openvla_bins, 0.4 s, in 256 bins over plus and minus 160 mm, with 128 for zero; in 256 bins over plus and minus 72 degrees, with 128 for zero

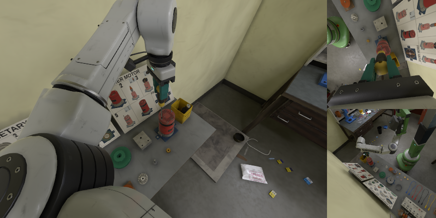R -10 -61 438, 0 61 79, -51 -68 53, 31. Base. Head -6 52. Camera 650, 0 -62 -79

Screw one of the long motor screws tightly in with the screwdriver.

128 128 128 128 183 199 58 128 128 128 128 128
